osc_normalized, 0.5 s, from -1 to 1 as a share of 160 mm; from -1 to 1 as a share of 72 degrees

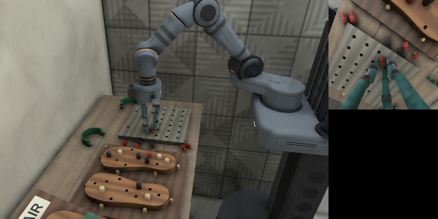R 549 92 24, 0 -1 -100, 26 96 -1, 30. Camera 340 926 648, 15 -83 -54, -98 -17 0

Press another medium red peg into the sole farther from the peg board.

[0.002, 0.002, 0.002, 0.000, -0.002, -0.004, 0.73]
